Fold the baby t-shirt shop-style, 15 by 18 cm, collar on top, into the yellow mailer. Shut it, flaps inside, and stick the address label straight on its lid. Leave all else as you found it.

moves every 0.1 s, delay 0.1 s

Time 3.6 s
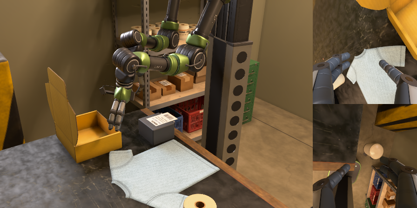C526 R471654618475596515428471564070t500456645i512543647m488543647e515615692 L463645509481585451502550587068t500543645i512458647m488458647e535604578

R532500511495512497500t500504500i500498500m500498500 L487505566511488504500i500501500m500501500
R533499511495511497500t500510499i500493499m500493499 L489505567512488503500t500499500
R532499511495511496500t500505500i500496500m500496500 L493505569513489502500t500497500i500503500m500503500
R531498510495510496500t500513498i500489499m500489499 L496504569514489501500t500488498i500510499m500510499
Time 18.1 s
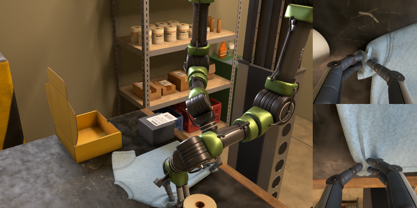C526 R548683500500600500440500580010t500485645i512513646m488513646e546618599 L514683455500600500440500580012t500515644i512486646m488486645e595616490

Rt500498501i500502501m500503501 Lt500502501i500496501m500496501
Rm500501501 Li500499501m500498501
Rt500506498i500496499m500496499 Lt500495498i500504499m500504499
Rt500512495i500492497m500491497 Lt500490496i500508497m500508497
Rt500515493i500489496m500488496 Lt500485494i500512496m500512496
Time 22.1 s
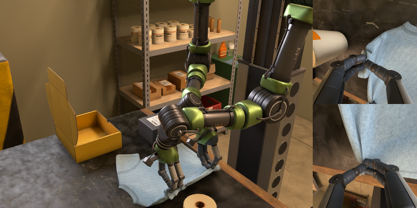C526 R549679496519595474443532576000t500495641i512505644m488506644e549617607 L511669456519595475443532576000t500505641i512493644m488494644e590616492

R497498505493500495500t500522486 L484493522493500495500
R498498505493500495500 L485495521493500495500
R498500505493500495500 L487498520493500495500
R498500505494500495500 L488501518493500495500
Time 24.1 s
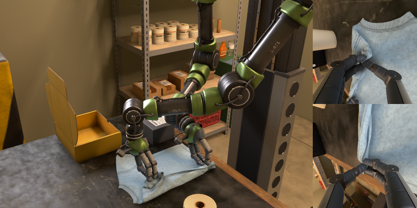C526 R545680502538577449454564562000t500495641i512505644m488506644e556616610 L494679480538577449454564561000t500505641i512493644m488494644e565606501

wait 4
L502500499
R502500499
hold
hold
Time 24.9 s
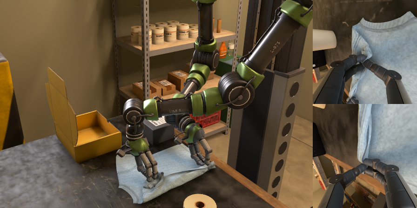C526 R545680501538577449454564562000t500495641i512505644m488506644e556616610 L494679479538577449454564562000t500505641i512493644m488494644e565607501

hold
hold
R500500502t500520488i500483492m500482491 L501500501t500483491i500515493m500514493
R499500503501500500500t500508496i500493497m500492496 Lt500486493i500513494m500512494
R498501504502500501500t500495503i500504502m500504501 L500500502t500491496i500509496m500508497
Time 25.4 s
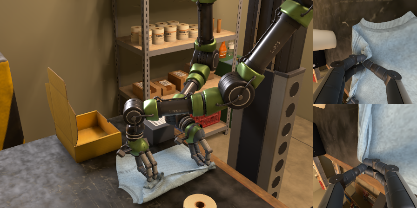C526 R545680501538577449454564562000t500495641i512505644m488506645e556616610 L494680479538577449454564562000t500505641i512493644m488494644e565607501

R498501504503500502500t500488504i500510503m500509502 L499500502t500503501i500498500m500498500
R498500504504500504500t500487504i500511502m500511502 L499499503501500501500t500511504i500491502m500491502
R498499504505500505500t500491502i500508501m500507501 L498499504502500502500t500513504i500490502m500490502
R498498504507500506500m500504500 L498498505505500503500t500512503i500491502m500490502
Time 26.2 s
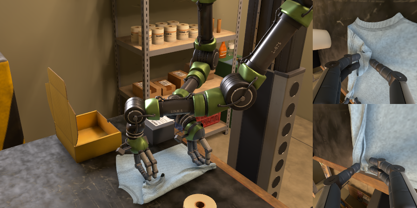C526 R543680504530587460448550569020t500480646i512518647m488518646e556615612 L493679482534583455451556566022t500520645i512481647m488481647e567607500

R500498502506500505500m500502500 L498498503505500504500m500498500
hold
hold
hold
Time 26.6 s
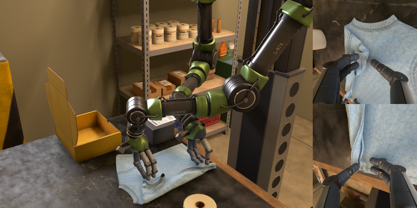C526 R543680505525591466446542573024t500479646i512520647m488520646e555615612 L492679483530586460448550569026t500522645i512479647m488479647e569609499

hold
R502498498502500502500 L504497498502500502500
R505496495505500503500 L507495495505500504500
R508493492508500506500 L512492492509500507500
R511491490511500508500 L514491490512500509500
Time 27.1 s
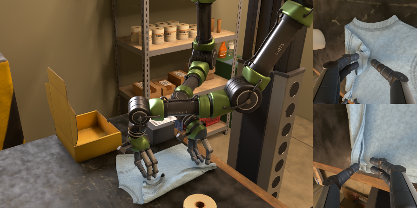C526 R543679505523592469445539574024t500479646i512520647m488520646e555616612 L493678482528589463447547571026t500522645i512479647m488479647e571609499

R511491489511500509500 L514490489514500510500
R509492490511500509500 L513492490514500510500
R507496493510500508500 L509497492512500509500
R505500496510500507500 L506503495511500508500
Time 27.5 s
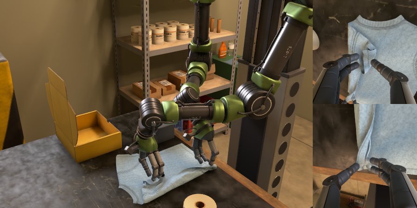C526 R546677501513597481442523578024t500479646i512520647m488520646e550617609 L497676479517596477443529577026t500522645i512479647m488479647e581613496

R503503497509500506500 L504508497509500507500
R502505498508500506500 L503511498509500506500
R502505499507500505500 L503511498508500506500
R502505499506500505500 L502509499507499505500
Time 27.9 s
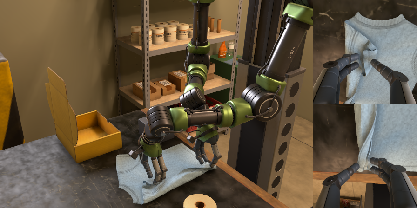C526 R547678500506599492440510580024t500479646i512520647m488520646e547618605 L497678478509599488441515579026t500522645i512479647m488479647e585615495

R500504501505500504500 L501506501505500505500
R499502503504500503500 L498503503504500504500
R497501506 L496502507504500503500
R495500509502500502500 L493501511504500503500
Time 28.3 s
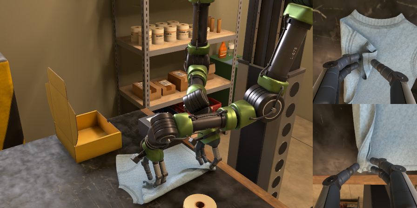C526 R547680501502600497440503580024t500479646i512520647m488520646e546618602 L497681478504600495440507580026t500522645i512479647m488479647e587615494

R493500511 L491501514504500503500
R492500513502500502500 L490500515503500503500
R492500513 L490500515
R492500512 L490500515501500501500
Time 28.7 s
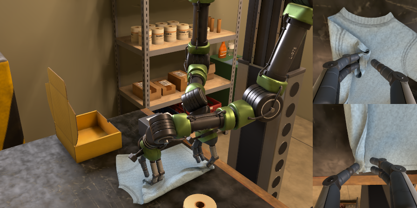C526 R544680504500600499440501580024t500479646i512520647m488520646e547618604 L494681483501600499440501580026t500522645i512479647m488479647e586615494

R492501512 L490500515
R492501512 L490500516
R492501512 L489500516
R492501512 L488500517
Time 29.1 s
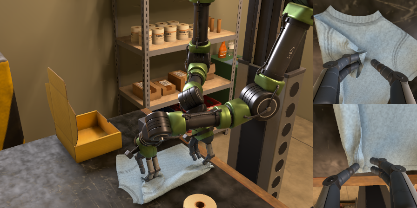C526 R541680508500600500440500580024t500479646i512520647m488520646e548617606 L490681488501600499440501580026t500522645i512479647m488479647e584614495

R492501513 L488500517
R492501512 L489499517
R493501511 L490499515
R494502510 L491499513
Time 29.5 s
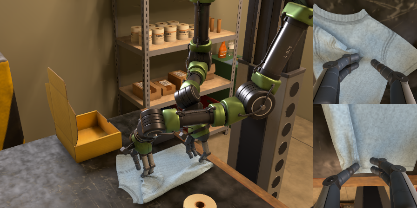C526 R538680512500600500440500580024t500479646i512520647m488520646e550617609 L486681493501600499440501580026t500522645i512479647m488479647e581613496

R495502508 L493500510
R497501505 L496500508
R499500503
hold
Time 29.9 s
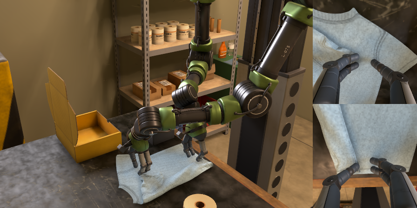C526 R536681515500600500440500580024t500479646i512520647m488520646e551616611 L484682497501600499440501580026t500522645i512479647m488479647e578612497

hold
hold
R499494502 L502494499
R498489503 L504488497
R496480506 L507480495
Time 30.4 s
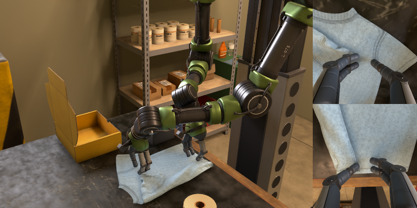C526 R536680515500600500440500580024t500479646i512520647m488520646e551616611 L484681497500600499440501580026t500522645i512479647m488479647e578612497

R494474509 L510475493
R492471511 L513473491
R490471513 L514475489
R487474515 L517479487
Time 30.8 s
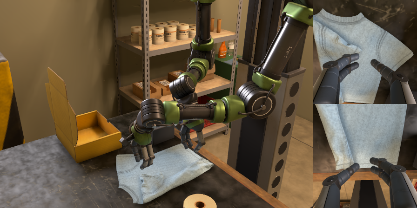C526 R533672518500600500440500580024t500479646i512520647m488520646e553616613 L487673494500600499440500580026t500522645i512479647m488479647e582614497

R484477518 L520484485
R479479522 L525487481
R474480525 L529489478
R469480527 L534490476
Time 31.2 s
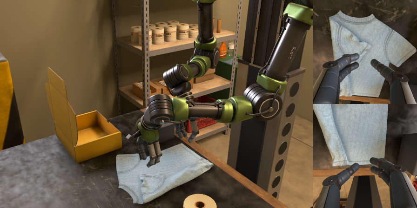C526 R527664524500600499440500580024t500479646i512520647m488520646e557615615 L493667489500600500440500580026t500522645i512479647m488479647e587615496

R467482528 L536491476
R465484526 L537492478500500500500
R465486522 L537494481
R466489515 L535496488
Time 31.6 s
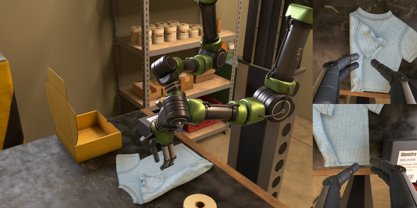C526 R516658533500600499440501580024t500479646i512520647m488520646e563614611 L505664481500600500440500580026t500522645i512479647m488479647e595617496

R468492507t500499500i500501500m500501500 L532497494
R470497499 L530498503
R470500492t500498500i500502500m500502500 L529499510
R468502487 L530500518
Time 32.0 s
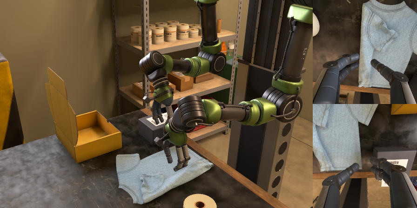C526 R505656535500600500440500580025t500478646i512521647m488521646e561616604 L516663479500600500440500580026t500522645i512479647m488479647e604618499

R465504484t500498500i500502500m500502500 L530501523
R462506482 L531501527
R461507480t500498500i500502500m500502500 L531502529
R461508480 L530502531
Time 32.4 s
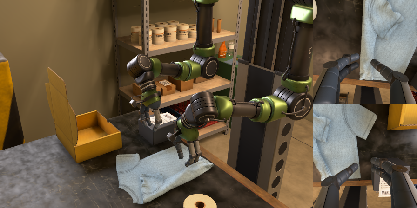C526 R492658530500600500440500580030t500476646i512523647m488523646e552618595 L526664487500600500440500580026t500522645i512479647m488479647e615619503

R462509480t500498500i500502500m500502500 L527503532
R465510482 L523503532
R469511483t500498500i500502500m500502500 L519503532
R475511486 L512503530
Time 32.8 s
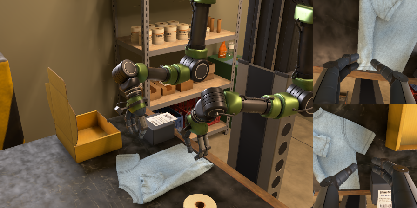C526 R480661523500600500440500580034t500474646i512524647m488525647e540619587 L535665497500600499440501580026t500522645i512479647m488479647e626617507

R481510489 L506503528
R487510492 L498504528
R491511495 L493505529
R494512496 L488507532
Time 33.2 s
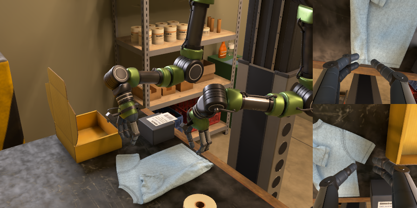C526 R473665519500600500440500580036t500473646i512526647m488526647e534618582 L536666507500600499440501580026t500522645i512479647m488479647e632617506

R495513497 L486508535
R496513497 L484510538
R497514497 L482510539
R498514497 L483511538
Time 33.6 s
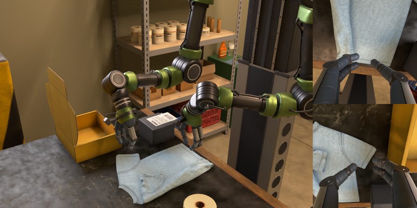C526 R471669518500600500440500580036t500473646i512526647m488526647e532617581 L531669518500600499440501580026t500522645i512479647m488479647e628617502

R498514498 L484511535
R499512498 L487512529
R500511499 L489511523
R500510499 L493512516
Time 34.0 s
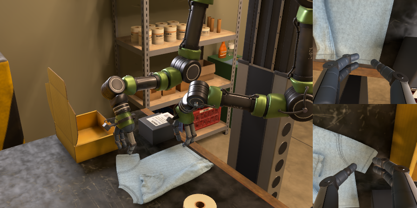C526 R470674517500600500440500580036t500473646i512526647m488526647e531617580 L525673530501600499440501580026t500522645i512479647m488479647e621618501

R501510500 L495512510
R501510500 L497513507
R501509500 L497512505
R501508500 L498510504
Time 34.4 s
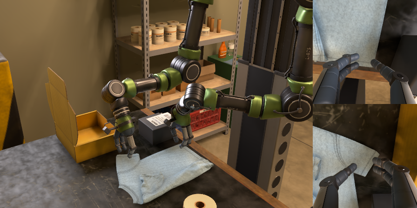C526 R470678517500600500440500580036t500473646i512526647m488526647e531617580 L523678533500600500440501580026t500522645i512479647m488479647e618619501

R501505500 L499507503
R501503501 L500504502
hold
hold
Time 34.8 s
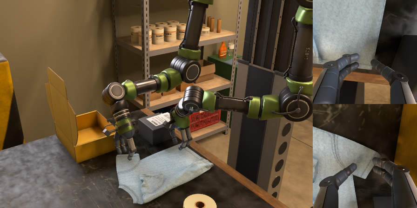C526 R470680517500600500440500580036t500473646i512526647m488526647e531617580 L522680534500600500440500580026t500522645i512479647m488479647e617619501

hold
R501500500 L501501500
R501502500 L501502500
R501504499 L500504500
R501505499 L500505500
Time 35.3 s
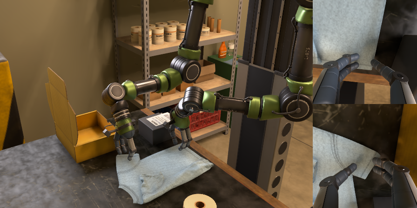C526 R470680517500600500440500580036t500473646i512526647m488526647e531617580 L522681534500600500440500580026t500522645i512479647m488479647e617619501

R501505499 L500505500
R501506499 L501506500
R501505499 L501505500
R501504500 L501504501
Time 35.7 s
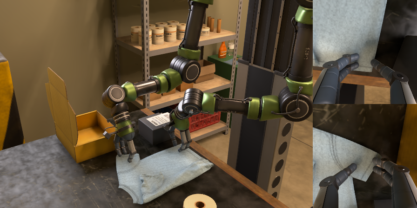C526 R470683517500600500440500580036t500473646i512526647m488526647e530617580 L522683534500600500440500580026t500522645i512479647m488479647e617619501

hold
hold
R501501500500500499500 L501501500501499500500
Lm500499500
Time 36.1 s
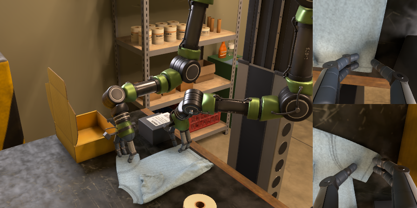C526 R470683516500600500440500580036t500473646i512526647m488526646e530617580 L522683534500600500440500580026t500522645i512478647m488479647e616619501

hold
Rt500500499
Rt500503499i500498499m500498500 Lt500497500i500502500m500502500
R502501500t500508498i500494499m500494499 Lt500492497i500506498m500506498
R502501499t500517495i500487497m500487497 L502501499t500485494i500512496m500512496
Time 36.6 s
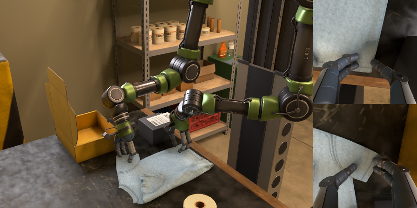C526 R470683516500600500440500580035t500474645i512525646m488526646e530617580 L522683534500600500439500580026t500522645i512479646m488479646e617619501

R502501499t500525489i500480493m500480493 Lt500480491i500517494m500517494
R503500498t500525488i500478492m500479492 L502500499t500483492i500515495m500515495
Rt500513495i500487496m500488496 L502499499t500492497i500508498m500508498
R503499498t500503500i500496499m500495499 Lt500498501i500503500m500503500
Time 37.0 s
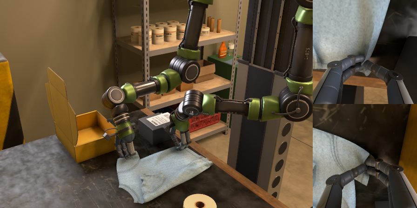C526 R470683516501600500440500580000t500497636i512507641m488509641e530617579 L522683534500600500439500580000t500505639i512492642m488492642e617619501

Rt500494505i500504503m500501502 L502499499t500501502i500500501m500500501
R502500498t500486508i500511505m500507504 L502500499t500502502i500500501m500499501
R502500499t500483508i500512505m500510504 L502500499t500506503i500497502m500497502
R502500498t500489504i500508503m500507503 L502500499t500508504i500495502m500494502
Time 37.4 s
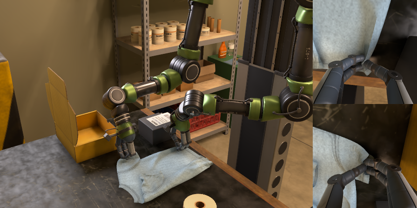C526 R471683515501600500440500580000t500493641i512509643m488510644e530617579 L523683533500600501439500580000t500506641i512491644m488492644e617619501

R502500499t500495502m500505502 L502500499t500508504i500494503m500494503
R503500499t500502499i500499500m500500501 L502500499i500496502m500497502
R503501499t500509497i500494498m500494498 L502500498t500499500i500500501m500500501
R503501499t500518492i500486495m500487495 Lt500491497i500506498m500506498
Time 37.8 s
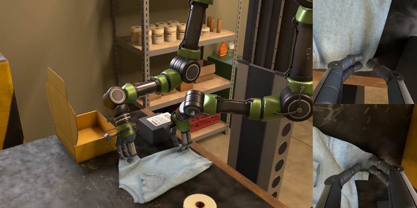C526 R471683515500600500440500580014t500484645i512516646m488516646e530617579 L523683533500600501439500580009t500514645i512488646m488487646e618619501

R502501498t500525487i500480491m500480491 L502501498t500485493i500511496m500511496
R502500498t500522487i500481491m500481491 L502500499t500481490i500515493m500515493
R502499498t500513493i500488495m500486494 L502500499t500487494i500511496m500511496
R503499499 L502499499t500487493i500511495m500511495
